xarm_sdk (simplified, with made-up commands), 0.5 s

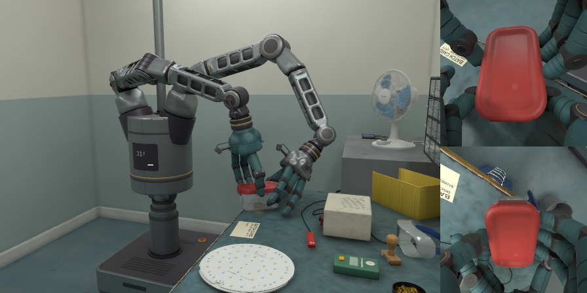R 398 652 853, -12 17 -98, -82 -57 -1, 91, tips 0 -62 232, 37 57 234, 0 57 235, -37 57 235. L 369 698 797, 50 -56 -66, -81 -57 -12, 71, tips 0 51 232, 37 -124 233, 0 -48 234, -37 -124 232. Camera 1697 1012 1257, -92 -35 -18, -36 93 -1
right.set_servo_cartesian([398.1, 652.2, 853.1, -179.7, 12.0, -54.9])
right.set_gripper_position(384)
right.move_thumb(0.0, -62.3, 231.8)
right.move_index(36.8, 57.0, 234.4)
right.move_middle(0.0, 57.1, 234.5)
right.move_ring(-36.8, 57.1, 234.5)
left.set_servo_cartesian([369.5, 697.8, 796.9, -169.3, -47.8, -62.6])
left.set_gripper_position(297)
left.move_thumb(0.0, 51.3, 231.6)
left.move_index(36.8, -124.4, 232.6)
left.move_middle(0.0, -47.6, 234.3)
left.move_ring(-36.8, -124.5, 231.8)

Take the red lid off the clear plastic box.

right.set_servo_cartesian([398.6, 652.4, 877.0, -179.9, 12.1, -54.9])
right.set_gripper_position(321)
right.move_thumb(0.0, -28.6, 224.8)
right.move_index(36.9, 40.3, 231.6)
right.move_middle(0.0, 40.2, 231.6)
right.move_ring(-36.9, 40.2, 231.6)
left.set_servo_cartesian([369.6, 697.8, 797.3, -169.4, -47.8, -62.5])
left.set_gripper_position(234)
left.move_thumb(0.0, 26.0, 225.0)
left.move_middle(0.0, -8.3, 222.3)
left.move_ring(-36.9, -124.5, 231.7)
